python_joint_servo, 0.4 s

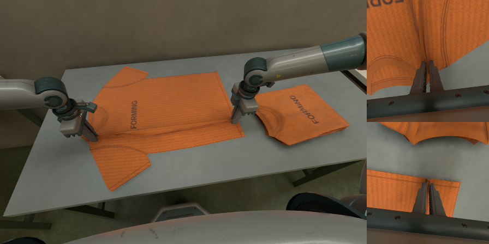R joints 100 52 -124 120 -98 64 -23, 502 -292 816, 0 0 -100, -100 -2 0, 7. L joints 100 55 -124 120 81 -65 -24, 496 313 815, 0 0 -100, -100 -1 0, 8. Torso joints 679. Base. Head -8 55. Camera 126 -10 1393, 56 -8 -82, -14 -99 0
right.servo_j([1.745, 0.904, -2.166, 2.089, -1.712, 1.117, -0.402])
right.gripper.move(0.007)
left.servo_j([1.737, 0.964, -2.156, 2.099, 1.418, -1.133, -0.416])
left.gripper.move(0.008)
torso.move(0.679)
base.move(0.000, 0.000, 0.000)
head.move(-0.139, 0.962)

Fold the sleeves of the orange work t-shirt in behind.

right.servo_j([1.789, 0.901, -2.134, 2.058, -1.638, 1.158, -0.455])
left.servo_j([1.782, 0.960, -2.125, 2.070, 1.492, -1.176, -0.464])
